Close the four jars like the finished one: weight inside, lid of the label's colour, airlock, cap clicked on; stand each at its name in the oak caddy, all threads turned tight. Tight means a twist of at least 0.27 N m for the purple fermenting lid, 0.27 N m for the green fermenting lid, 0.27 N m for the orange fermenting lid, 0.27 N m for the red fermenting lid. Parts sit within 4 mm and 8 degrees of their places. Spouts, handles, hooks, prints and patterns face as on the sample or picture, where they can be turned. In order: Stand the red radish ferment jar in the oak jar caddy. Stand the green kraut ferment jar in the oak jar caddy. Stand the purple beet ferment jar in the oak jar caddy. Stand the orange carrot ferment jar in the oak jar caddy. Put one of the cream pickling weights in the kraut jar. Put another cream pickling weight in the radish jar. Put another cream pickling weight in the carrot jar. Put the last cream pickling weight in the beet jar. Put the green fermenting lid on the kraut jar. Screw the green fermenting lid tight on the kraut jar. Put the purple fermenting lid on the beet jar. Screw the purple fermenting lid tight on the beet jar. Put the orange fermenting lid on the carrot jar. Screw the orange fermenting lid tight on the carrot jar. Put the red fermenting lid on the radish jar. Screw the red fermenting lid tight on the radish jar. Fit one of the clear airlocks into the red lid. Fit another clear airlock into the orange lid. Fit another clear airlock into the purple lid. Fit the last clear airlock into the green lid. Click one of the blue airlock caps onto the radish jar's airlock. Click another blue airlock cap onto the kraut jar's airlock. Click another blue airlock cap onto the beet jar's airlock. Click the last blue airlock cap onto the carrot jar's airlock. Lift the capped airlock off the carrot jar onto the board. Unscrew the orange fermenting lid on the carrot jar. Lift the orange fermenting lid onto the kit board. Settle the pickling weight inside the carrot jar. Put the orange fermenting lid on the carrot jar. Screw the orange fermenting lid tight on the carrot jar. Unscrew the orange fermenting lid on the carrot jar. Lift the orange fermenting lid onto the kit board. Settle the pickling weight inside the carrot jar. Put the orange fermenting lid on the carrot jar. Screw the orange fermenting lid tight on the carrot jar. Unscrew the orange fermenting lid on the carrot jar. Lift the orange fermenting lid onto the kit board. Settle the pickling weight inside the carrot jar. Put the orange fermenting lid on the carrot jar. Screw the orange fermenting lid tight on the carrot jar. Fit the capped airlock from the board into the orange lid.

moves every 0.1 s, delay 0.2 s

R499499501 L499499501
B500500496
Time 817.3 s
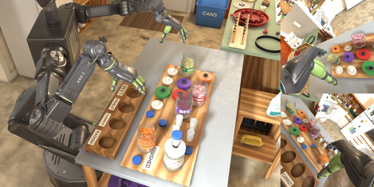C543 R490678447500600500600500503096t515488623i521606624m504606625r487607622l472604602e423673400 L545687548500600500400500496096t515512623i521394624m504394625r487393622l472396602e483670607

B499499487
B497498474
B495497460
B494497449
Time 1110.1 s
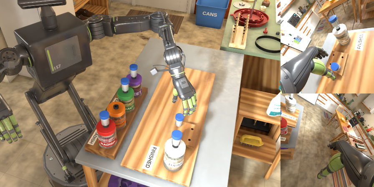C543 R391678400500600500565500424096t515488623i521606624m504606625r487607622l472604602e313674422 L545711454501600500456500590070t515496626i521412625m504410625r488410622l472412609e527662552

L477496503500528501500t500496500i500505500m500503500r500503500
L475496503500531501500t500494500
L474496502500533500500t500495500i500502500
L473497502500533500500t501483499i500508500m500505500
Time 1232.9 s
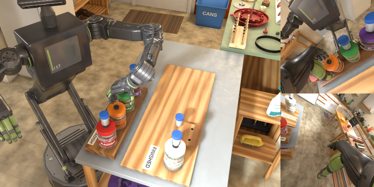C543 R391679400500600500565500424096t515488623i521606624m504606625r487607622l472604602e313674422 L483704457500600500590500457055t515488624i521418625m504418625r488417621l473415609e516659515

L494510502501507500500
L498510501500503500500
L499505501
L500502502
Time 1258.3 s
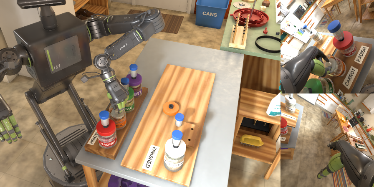C543 R391679400500600500565500424096t515488623i521606624m504606625r487607622l472604602e313674422 L477719457500600500435500576007t515469624i515438625m506456568r490460560l479460555e517647523

Lt501493498i501505499m500499498
Lt501492498i501507499r500498499l500499499
Lt501490498i501509498m500499498l500499499
L499500501t501490497i501510497r499499499l500499499
L498500500t501489497i501511497r499499499
L498500500t502489497m500500499
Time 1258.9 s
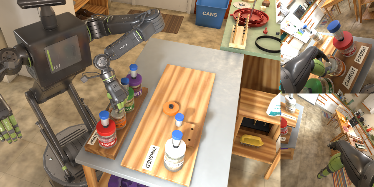C543 R391679400500600500565500424096t515488623i521606624m504606625r487607622l472604602e313674422 L477719457500600500435500576007t515469624i516437625m506455564r490458558l478459552e517647523

L498499500r500499499l500500499
L498500500
hold
L499500501t501490497i501509497
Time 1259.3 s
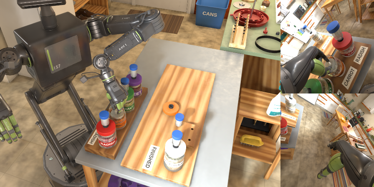C543 R391679400500600500565500424096t515488623i521606624m504606625r487607622l472604602e313674422 L476719456500600500435500576007t515468624i515437625m506455563r490457557l478458551e517647522

Lt502489497i502510497
hold
hold
Lt500495499i500505499
Lt499500500i499500500
Lt500502500i500498500
Lt500504500i500496500
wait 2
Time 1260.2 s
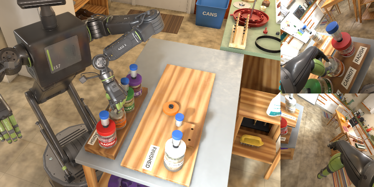C543 R391679400500600500565500424096t515488623i521606624m504606625r487607622l472604602e313674422 L476719456500600500435500576009t514470624i515436626m506455563r490457556l478458551e516647522

hold
Lt501504500i500496500
Lt501505500
Lt501506500i500495500
Li499494501
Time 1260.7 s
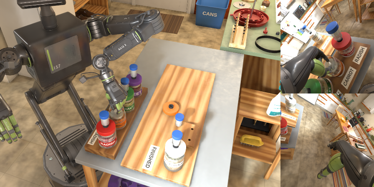C543 R391679400500600500565500424096t515488623i521606624m504606625r487607622l472604602e313674422 L476719456500600500435500576009t514470624i516436625m506455563r490457556l478458551e516647522

L501499501t501507501i499493501
L501498501
L501497501t501508502i499493501
L500495501t500508502i499492501
